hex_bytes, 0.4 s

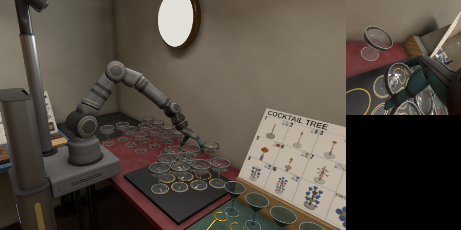R 100 511 1038, -2 100 0, 90 1 -44, 81, tips 13 -18 99, 18 93 102, 3 93 104. Base. Camera 1447, 0 31 95, 100 -2 0

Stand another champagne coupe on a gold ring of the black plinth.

8158046BF7E78227F20007F48248128017F1803800800800800800800
